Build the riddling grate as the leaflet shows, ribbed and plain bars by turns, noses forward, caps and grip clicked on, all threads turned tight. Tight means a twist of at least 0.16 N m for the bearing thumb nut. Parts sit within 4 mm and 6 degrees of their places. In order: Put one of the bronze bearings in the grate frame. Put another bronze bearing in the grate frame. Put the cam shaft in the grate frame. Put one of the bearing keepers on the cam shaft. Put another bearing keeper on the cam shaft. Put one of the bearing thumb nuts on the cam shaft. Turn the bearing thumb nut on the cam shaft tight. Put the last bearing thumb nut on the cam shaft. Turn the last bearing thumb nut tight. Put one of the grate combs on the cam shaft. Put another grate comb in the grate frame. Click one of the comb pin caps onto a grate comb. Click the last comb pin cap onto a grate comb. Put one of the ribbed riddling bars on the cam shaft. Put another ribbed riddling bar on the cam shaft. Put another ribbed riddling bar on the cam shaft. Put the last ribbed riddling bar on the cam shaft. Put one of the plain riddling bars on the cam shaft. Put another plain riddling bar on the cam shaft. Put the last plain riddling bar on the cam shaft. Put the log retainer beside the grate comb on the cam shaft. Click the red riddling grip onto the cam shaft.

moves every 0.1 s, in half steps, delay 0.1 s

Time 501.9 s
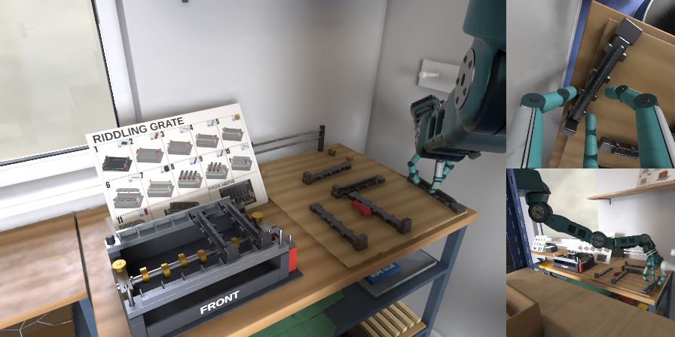C528 R629628471500600500405500469051t500466653i529517652m471517652e591563404

R501520498
R501522498
R500518500503500499500
hold
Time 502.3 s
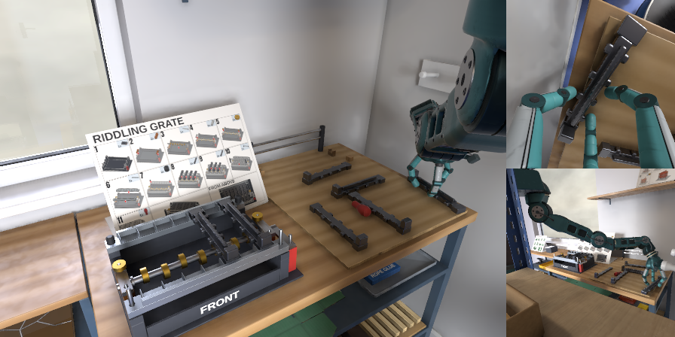C528 R629631471500600500405500469051t500466653i529517652m471517652e591562404

hold
R502500501i501501501
Rt500506499i496498500m504498500
Rt500512500i491495500m509495500
Rt500512500i489494500m510494500
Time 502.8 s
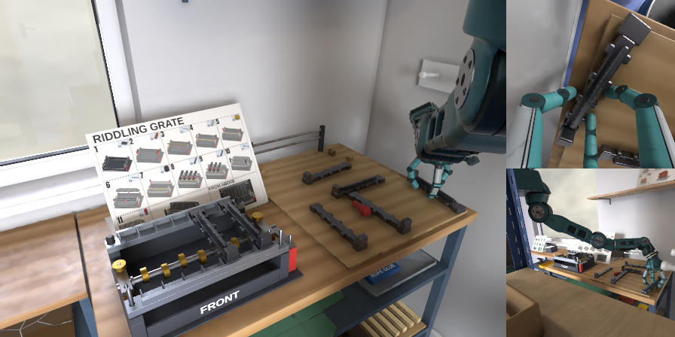C528 R629632471500600500405501469050t500467653i529517653m471517652e591563403

Rt500499500i489494500m510494500
Rt500504498i494497499m506497499
Rt500516494i489494494m511494494
Rt500527489i479488486m521488486
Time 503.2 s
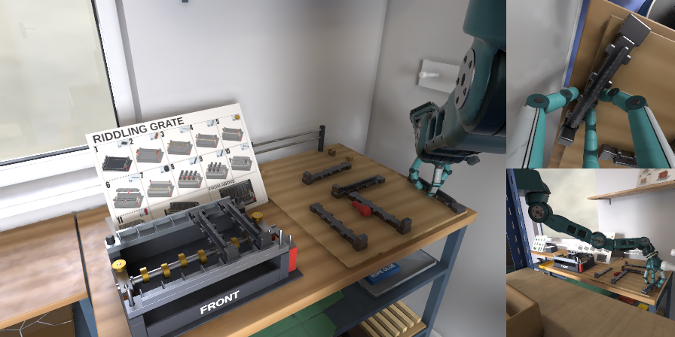C528 R629632471501600501405501469034t500469653i519511653m481511653e591563403

Rt500534483i472483479m528483479
Ri474484481m525485482
Rt500533484m524486483
Ri477486483
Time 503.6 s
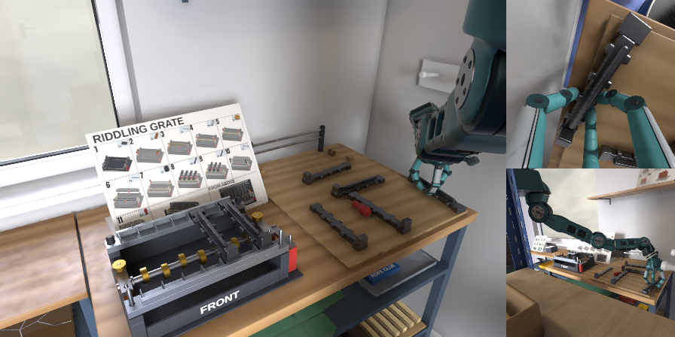C528 R629632471501600500405501469026t500470653i514508649m486508649e591563403

Rm522487484
hold
R502494501
R502480501i478486483m521486484e501478503
R502462501t500534483i478486484m521486484e501458503
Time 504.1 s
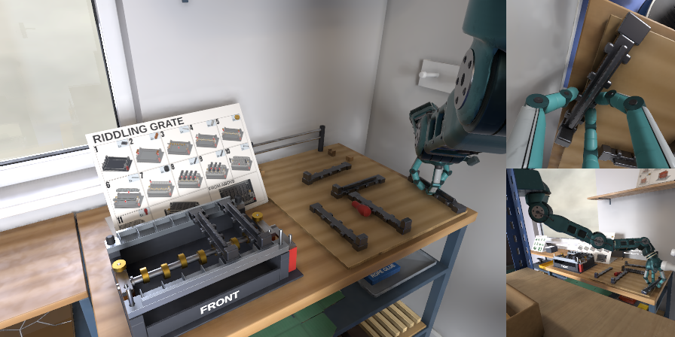C528 R629632470500600500405500469025t500469654i514508649m486508649e591564403

R499444502i479486484m521486484e501448503
R499436497i480486484m520486485e498454499
R498440499i480486484m520486485e500454500
R500452500i480486485m520486485e501452503
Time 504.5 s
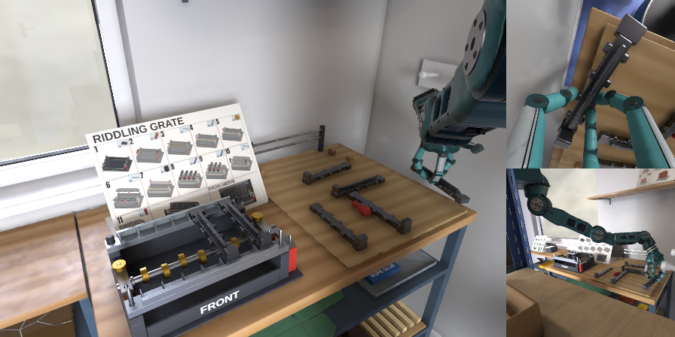C528 R630622471500600501405500469025t500469654i513508649m487508649e591555403

R498474499i480486485m520486485e499468506
Ri480485485m519485485e500488504
Ri481485485m519485485
Ri481485485m519485486
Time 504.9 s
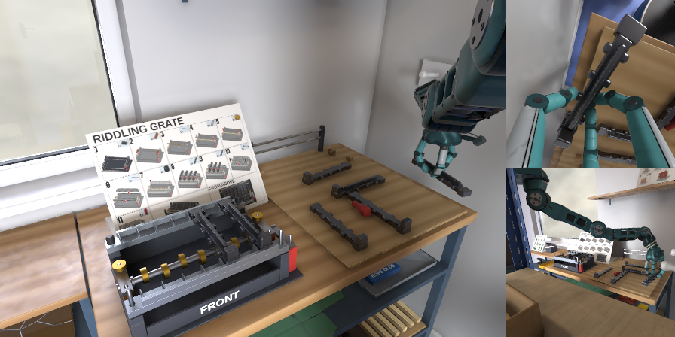C528 R629618471500600500405500469025t500469654i513508649m487508649e591548404

Ri481485485m519485486
Ri481484485m519484486
R488494503502502501500i481484485m518484486
R467494512505506504500i482484485m518484486
R445494522506510507500i482484484m518484485
R430494527509512508500i482484485m518484486
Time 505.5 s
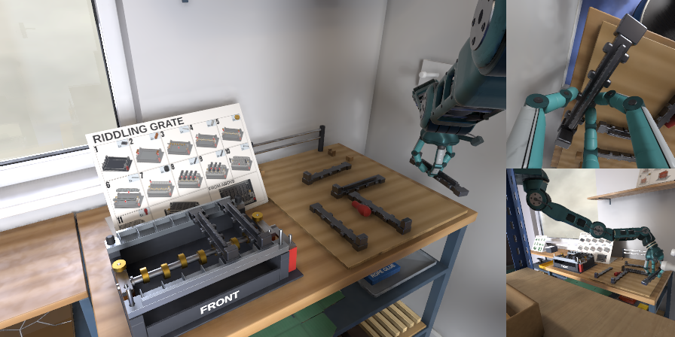C528 R627618472499600502404499471025t500469654i513508649m487508649e590549404

R418492530511514509500t500535482i482484485m518484485
R406494531512516512500i482484485m518484485
R397488536514518513500i482484485m517484486
R394488535512522512500i483484485m517483486
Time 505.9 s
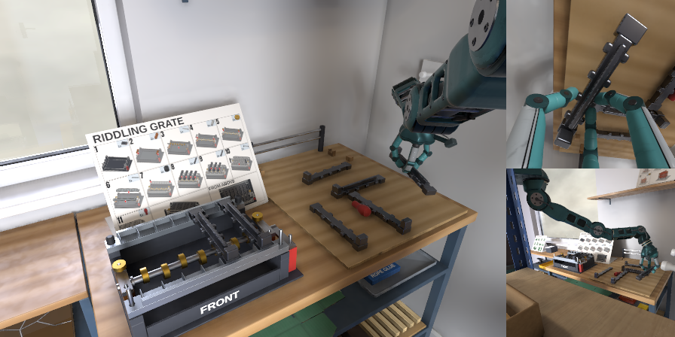C528 R610617479492599510402494481025t500469654i513508649m487508649e583549405

R392484530511524511500i483484485m517483486
R392478523511526509500i483483486m517483486
R389472515509530510500i483483486m517483486
R388468507503534512500i483483486m516483486
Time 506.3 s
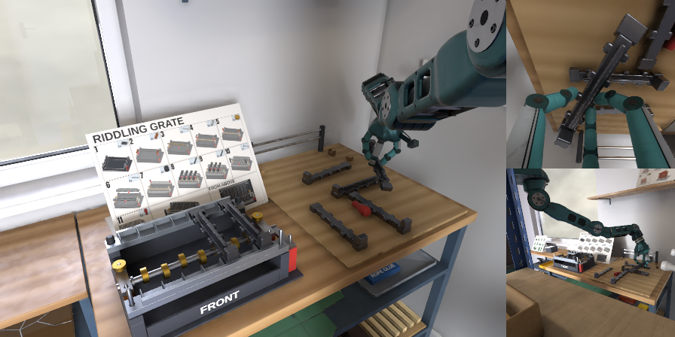C528 R587615486487597521401487497025t500469654i513508649m487508649e572549407

R393470500501538513500i484483486m516483487
R399480492502542516500i484483486m516483487
R414498487505546519500i484483486m516483487
R435516485507550518500i484483486m516483487
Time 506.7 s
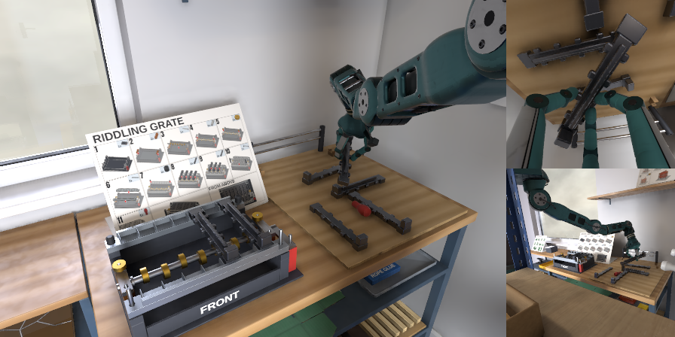C528 R565611486485595528405478523025t500469654i513508649m487508649e562547408

R456530481508552517500i484483487m515483487
R467530480506552516500i485483487m515483487
R476524479505552513500i485483487m515483487
R481514479503552512500i485483487m515483488
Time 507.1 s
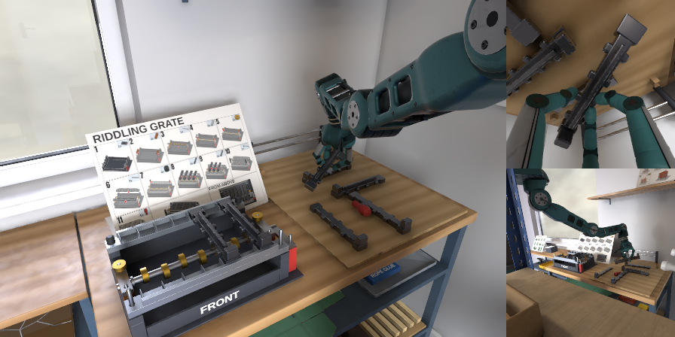C528 R554616484486591539423465553025t500469654i513508649m487508649e557552405

R483506473500550515500i485483487m515483488
R481494472498548521500i485483487m514482487
R479488467497542532500i486483487m514482487
R473482467504532541500t500536481i486483487m514482487
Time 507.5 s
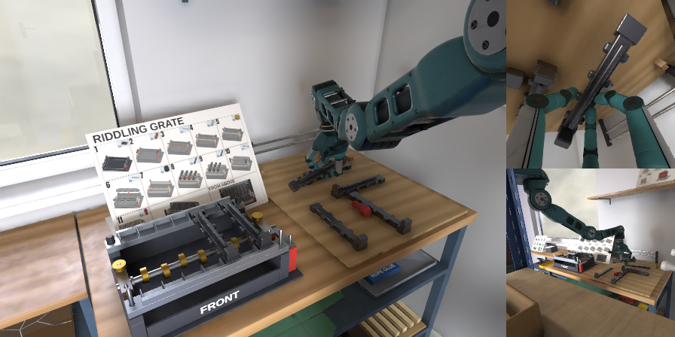C528 R550618479492589544452457576025t500469654i513508649m487508649e556557401

R457478462508524547500i486483488m514482488
R438474458514520548500i486483488m514482488
R419472456513522545500i487482488m513482488
R405472453508524538500i487482488m513482488
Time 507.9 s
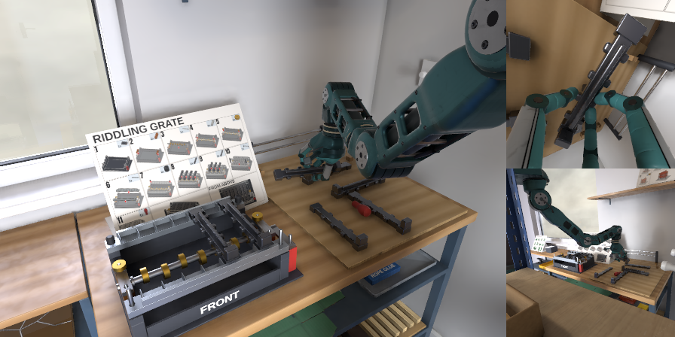C528 R540614472475581553483443580025t500469654i513508649m487508649e560568391

R400468453500524530500i487482488m513482488
R399466450495522526500i487482488m513482488
R403464452493520521500i488482488m513482488
R403462452490520518500i488482488m512482488
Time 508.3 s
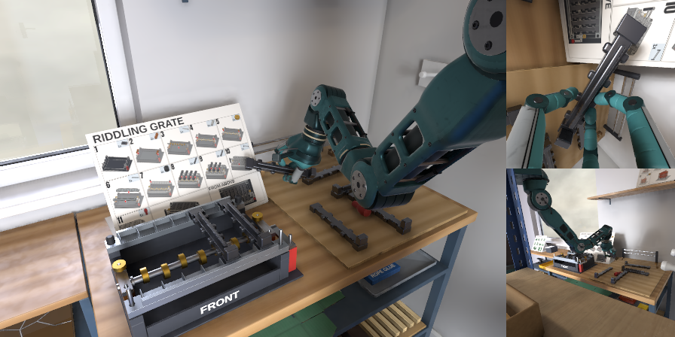C528 R520609462467574559511441580025t500469654i513508649m487508649e555575381

R403460452489520515500i488482489m512482489
R401458451488518512500i488482489m512482489
R403456452487516510500i488482489m512481489
R403456452486516507500i489482489m512481489
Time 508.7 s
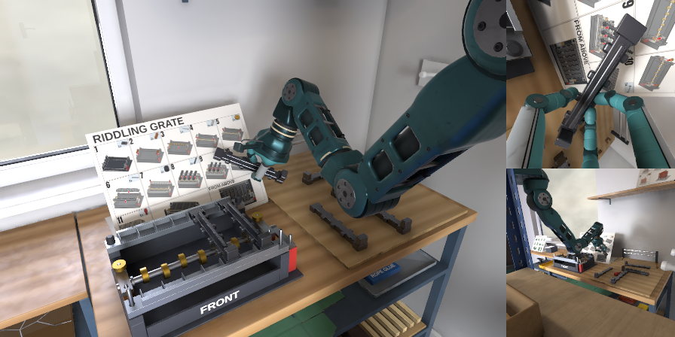C528 R499602452469575558528449581025t500469654i513508649m487508649e547576378

R407458449485518504500i489482489m512481489
R408458445483518504500i489482489m511481489
R409466439483518504500i489482489m511481489
R409476433483518504500i490482489m511481489
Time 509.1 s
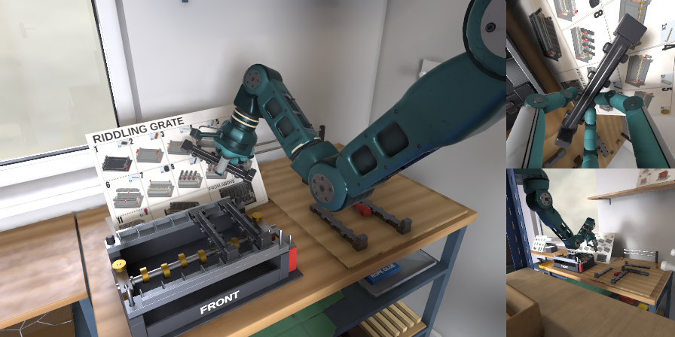C528 R480594442474580554540459582025t500469653i513508649m487508649e535571378

R413484428481518505500i490482489m511481489
R418488423478518506500i490482489m511481489
R424498419476520505500i490482490m510481490
R430510414476522505500i490482490m510481490
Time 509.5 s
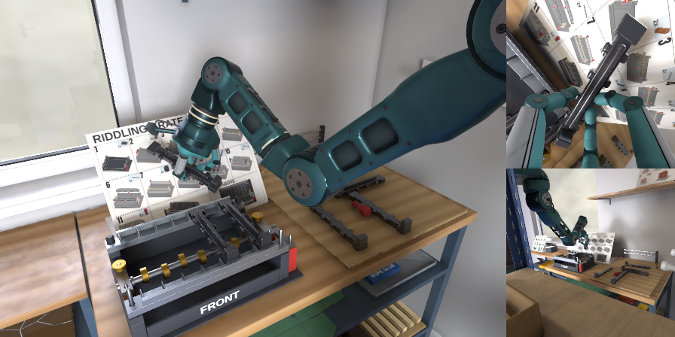C528 R461591427479587545552471580025t500469653i513508649m487508649e524567375

R443522410477522503500t500536480i491482490m510481489
R454532404475522502500i491482490m510481489
R466532401476524501500i491481490m510481489
R478530395477524499500i491481490m510481490
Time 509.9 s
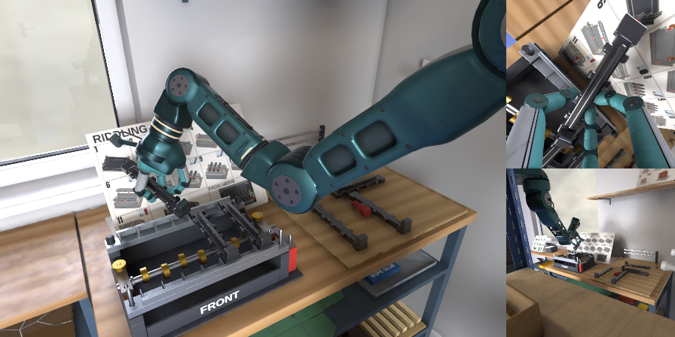C528 R448596409485593532565485574025t500469653i513508649m487508649e518566368

R489520393479526498500i491481490m509481490
R500512393479526498500i491481490m509481490
R508508405478526499500i491481490m509481490
R512508420478524501500i491481490m509481490
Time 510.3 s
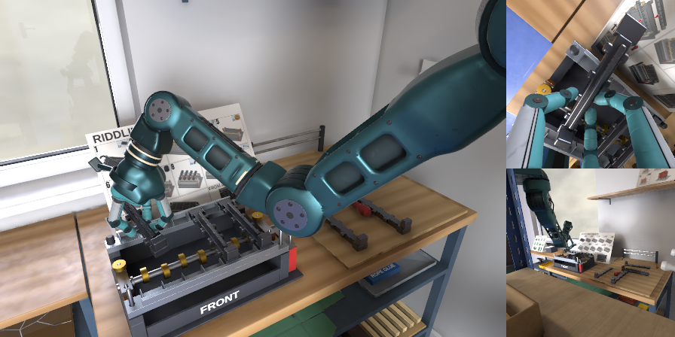C528 R445602386492598519578495562025t500469653i513508649m487508649e518571359

R512508446481518503500i492481490m509481490
R509508469487512501500i492481490m509481490
R504506486493506501500i492481490m509481490
R501500494i491481490m509481490
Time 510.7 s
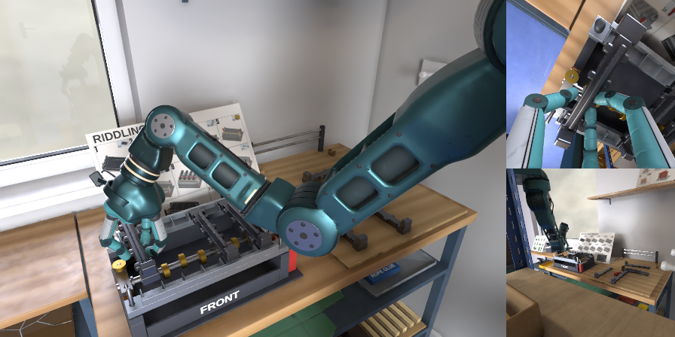C528 R447605374493600507586502551025t500469653i513508649m487508649e521575354

Ri491481490m509481490
Ri491481490m509481490
Ri491481490m509481490
Ri491481490m509481490
R502496501i491481490m509481490
R504494500i491481490m509481490
